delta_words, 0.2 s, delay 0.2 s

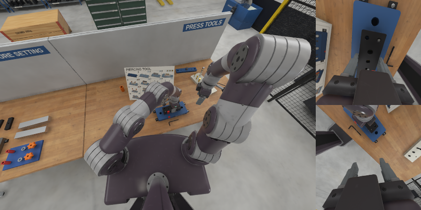R 260 550 369, 0 100 0, 29 0 96, 66. L 118 789 429, 0 100 0, 29 0 -96, 56. Base. Camera 863, 0 86 50, 100 0 0

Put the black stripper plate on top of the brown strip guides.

R near 1 tipaway 0 L right 0 tipaway 0 open 10 B500500500
